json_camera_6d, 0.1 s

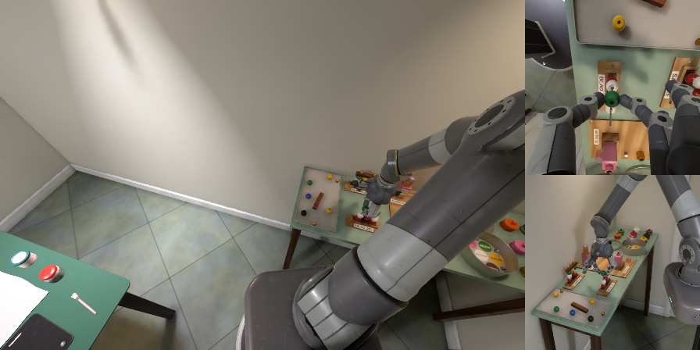R 437 135 880, 1 63 78, 29 -75 60, 21, tips 0 -24 176, 30 94 176, 0 21 178, -30 94 176. Base. Camera 894, 0 -63 -78
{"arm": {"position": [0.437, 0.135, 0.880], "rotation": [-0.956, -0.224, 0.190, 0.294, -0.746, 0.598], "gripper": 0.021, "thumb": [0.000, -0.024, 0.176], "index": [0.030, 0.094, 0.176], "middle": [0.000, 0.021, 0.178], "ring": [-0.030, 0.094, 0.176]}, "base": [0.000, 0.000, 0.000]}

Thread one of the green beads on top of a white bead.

{"arm": {"position": [0.437, 0.147, 0.895], "rotation": [-0.956, -0.224, 0.190, 0.294, -0.746, 0.598], "gripper": 0.006, "thumb": [0.000, -0.015, 0.173], "index": [0.030, 0.094, 0.176], "middle": [0.000, 0.007, 0.173], "ring": [-0.030, 0.094, 0.177]}, "base": [0.000, 0.000, 0.000]}
